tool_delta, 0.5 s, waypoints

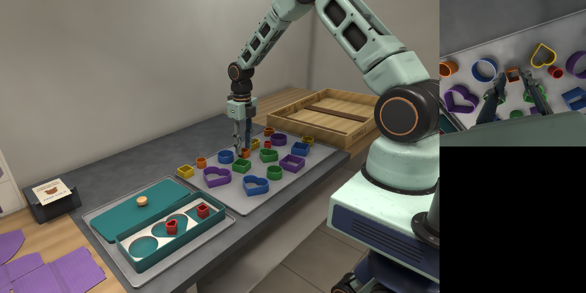R 61 490 976, 1 100 -1, 74 0 67, 39. Base. Camera 535, -2 44 90, 100 6 0

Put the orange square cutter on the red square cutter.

R500500499500500500485
